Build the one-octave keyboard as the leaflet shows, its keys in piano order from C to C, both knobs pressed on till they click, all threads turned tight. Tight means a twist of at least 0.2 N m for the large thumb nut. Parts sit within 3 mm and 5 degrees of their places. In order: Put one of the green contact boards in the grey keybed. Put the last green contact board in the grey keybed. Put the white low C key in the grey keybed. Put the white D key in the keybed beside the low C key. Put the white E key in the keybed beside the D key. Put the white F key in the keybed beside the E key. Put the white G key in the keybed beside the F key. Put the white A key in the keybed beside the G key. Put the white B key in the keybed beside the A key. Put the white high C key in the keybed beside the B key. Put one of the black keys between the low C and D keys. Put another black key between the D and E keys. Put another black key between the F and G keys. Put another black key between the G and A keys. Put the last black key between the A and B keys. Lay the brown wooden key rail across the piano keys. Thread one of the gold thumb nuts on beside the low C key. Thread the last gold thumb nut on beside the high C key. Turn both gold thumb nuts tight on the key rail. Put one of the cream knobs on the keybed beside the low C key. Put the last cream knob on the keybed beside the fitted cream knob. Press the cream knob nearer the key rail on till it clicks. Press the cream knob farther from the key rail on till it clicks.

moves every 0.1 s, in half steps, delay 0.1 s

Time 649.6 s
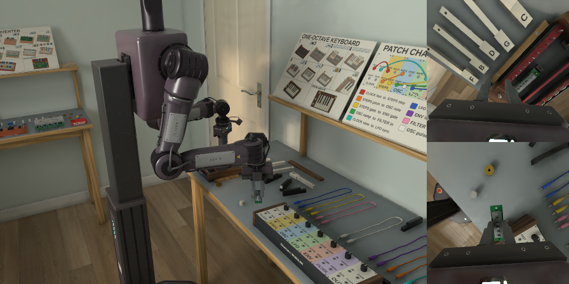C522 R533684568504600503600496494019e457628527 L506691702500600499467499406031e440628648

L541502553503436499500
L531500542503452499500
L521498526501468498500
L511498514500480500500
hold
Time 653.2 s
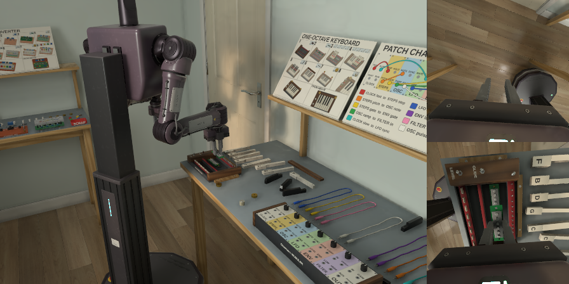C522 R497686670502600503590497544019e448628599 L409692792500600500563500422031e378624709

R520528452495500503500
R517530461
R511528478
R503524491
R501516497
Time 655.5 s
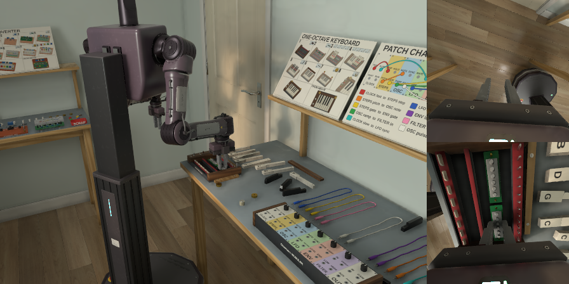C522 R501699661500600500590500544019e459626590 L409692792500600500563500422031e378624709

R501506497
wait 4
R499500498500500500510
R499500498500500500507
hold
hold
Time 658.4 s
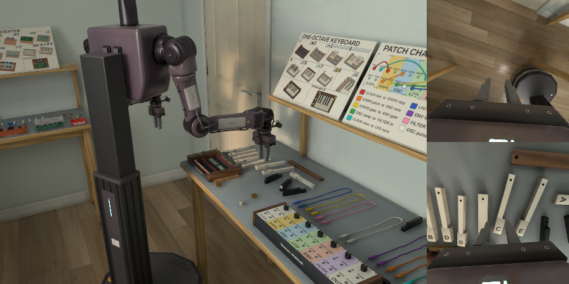C522 R552694671499600500553500415031e478629622 L409692792500600500563500422031e378624709

R538510506501532497500
R517518500501516497500
R503516498
R499506498
hold
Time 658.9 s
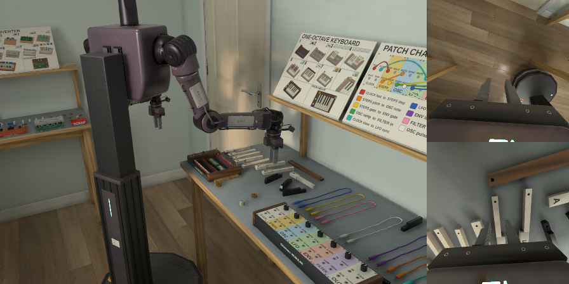C522 R562698673500600500528500404031e486627625 L409692792500600500563500422031e378624708

hold
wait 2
R497504499
R496510501
R497512499
R497512499500500500469
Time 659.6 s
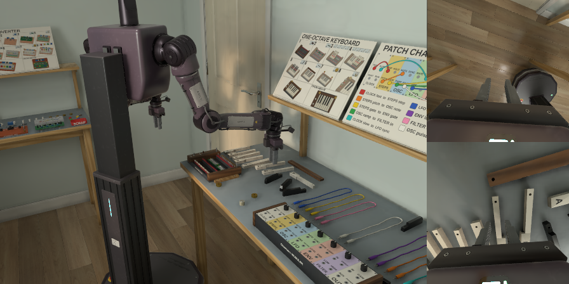C522 R561700673500600500529500404031e486627625 L409692792500600500563500422031e378624709

hold
R499500498
hold
hold
hold
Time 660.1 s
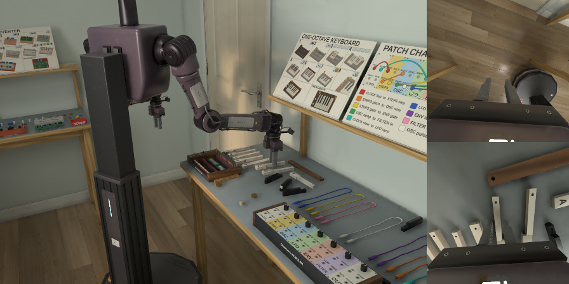C522 R561701673500600500528500404014e487627625 L409692792500600500563500422031e378624709

hold
R499486498
R497472499
R488462501
R473460504500498500500
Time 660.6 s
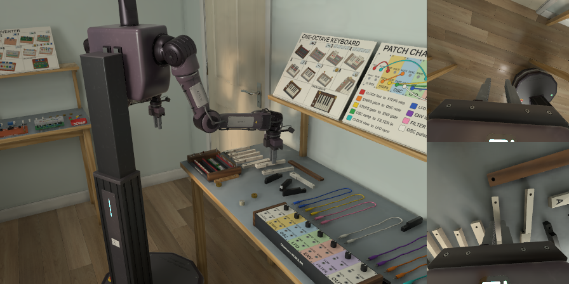C522 R561697673500600500528500404012e485627625 L409692792500600500563500422031e378624708

R445470511500496500500
R419482517500496500500
R398484521500494500500
R388480524501492502500
R383478524501494502500
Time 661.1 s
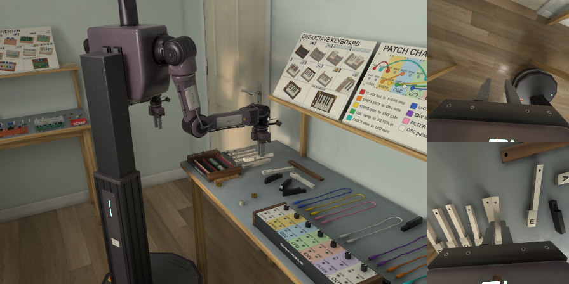C522 R544691677501600500532500405012e473630621 L409692792500600500563500422031e378624708

R386480525500494500500
R385482523500492500500
R385484523501492502500
R386484525499494503500
R388484524498494501500
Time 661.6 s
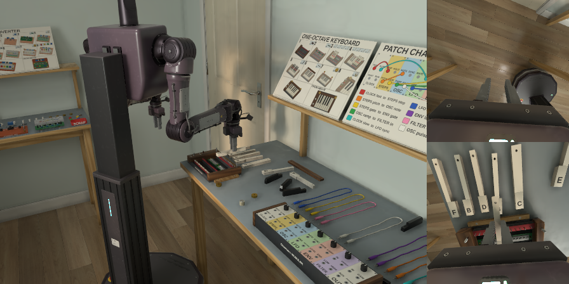C522 R509685685500600500539500408012e459630607 L409692792500600500563500422031e378624709

R398486521500494500500
R413492518501494502500
R442506511
R467520505500498500500
R487528502
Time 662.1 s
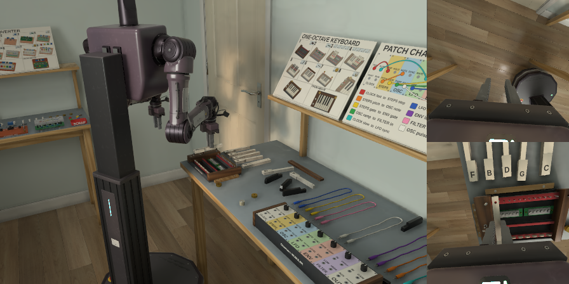C522 R486684690500600500543500410012e461630602 L408692793500600500563500422031e378624709

R499526498
R501518497
R501510497
R501506497
hold
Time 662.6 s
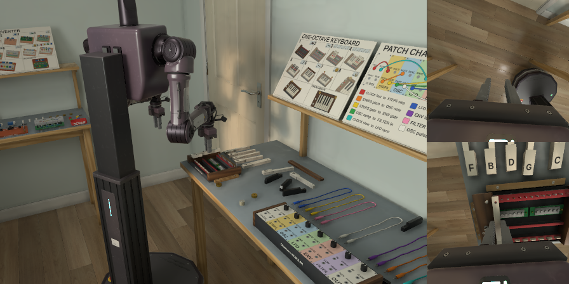C522 R485689690500600500543500410012e461630602 L409692793500600500563500422031e378624709

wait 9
R501500497
hold
hold
hold
R501500497
R501504497
R501506497
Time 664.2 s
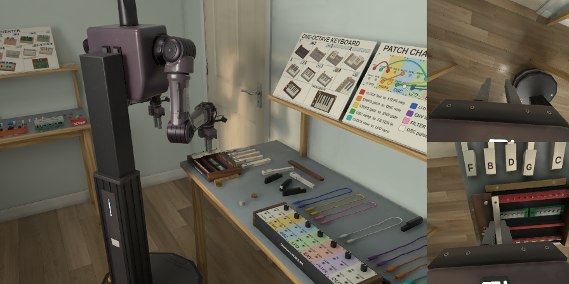C522 R485691690500600500543500410012e461630602 L409692793500600500563500422031e378624709

R501504497
R501504497
R501506497
R499508498
R499508498
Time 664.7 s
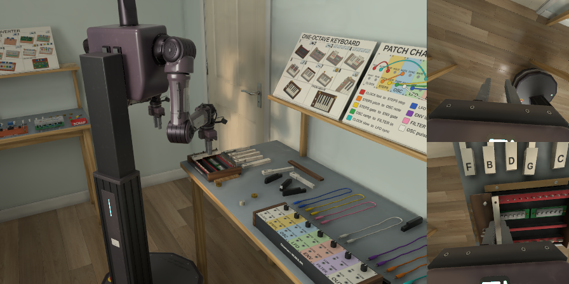C522 R485692690500600500543500410012e461630602 L409692793500600500563500422031e378624709

R501510497
R501508497
R499504498
hold
hold
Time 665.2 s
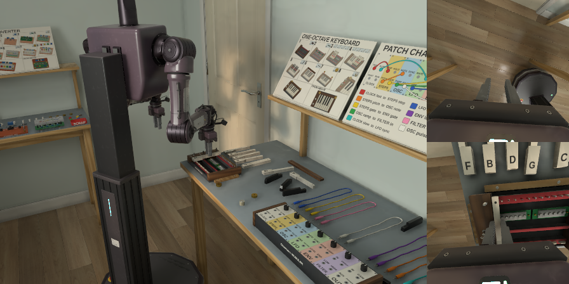C522 R485694690500600500543500410012e461630603 L409692792500600500563500422031e378624709

hold
R499504498500500500510
R499504498500500500507
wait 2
R499504498
hold
R499496498
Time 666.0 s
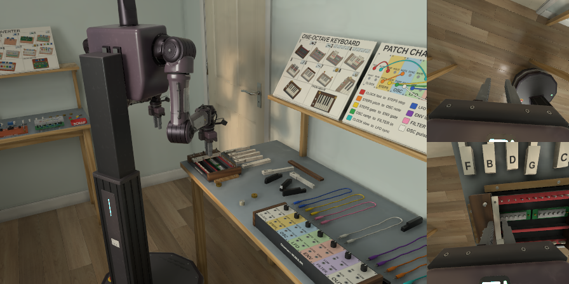C522 R485694690500600500543500410018e461630603 L409692792500600500563500422031e378624709

R499484498
R507470500
R520462501
R543468507500500500512
R575488517
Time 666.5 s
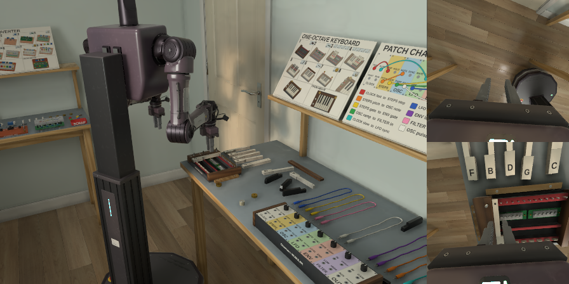C522 R488687691500600500544500410019e461630603 L408692793500600500563500422031e378624709

R600504526
R613514527
R619520528
R619524528
R608526523
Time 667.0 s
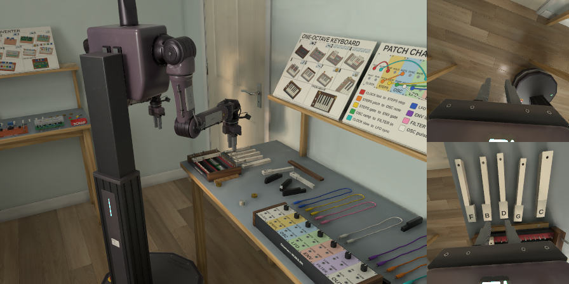C522 R521691699499600499543500410031e471630624 L409692793500600500563500422031e378624709

R591524520502500499500
R564522512
R532524505
R509520499
R501508497
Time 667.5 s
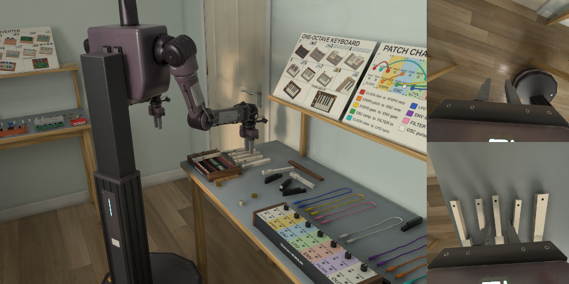C522 R535698703499600500544500410031e480627632 L409692793500600500563500422031e378624708

hold
hold
hold
hold
R500506500e512496504
R498514501e515496504
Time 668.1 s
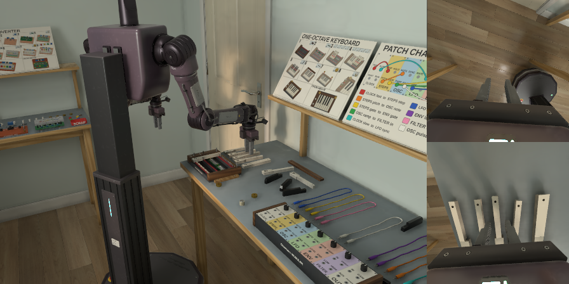C522 R535699703500600500544500410031e480627632 L409692793500600500563500422031e378624708

R499516498
R499514498500500500469
R499508498
hold
hold
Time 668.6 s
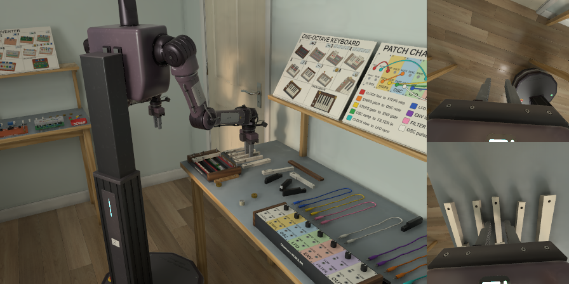C522 R535702703500600500544500410022e482627632 L409692793500600500563500422031e378624708

hold
hold
R499496498
R499484498
R498470497
R488454494
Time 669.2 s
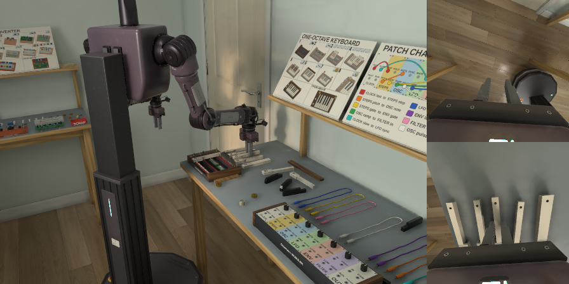C522 R535699703500600500544500410012e481627632 L409692793500600500563500422031e378624708

R475448488
R445458477
R415474464
R392482456
R384484451
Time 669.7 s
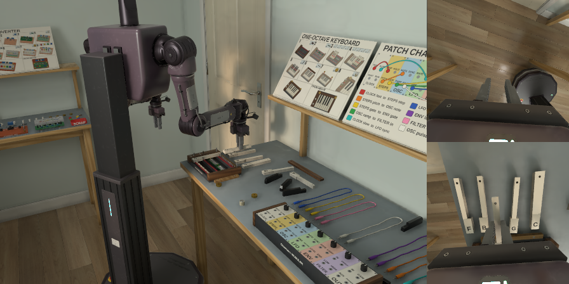C522 R517689696501600500544500410012e468631620 L409692793500600500563500422031e378624708

R384488451
R389490455
R405492461
R430498468501500502500
R460512481
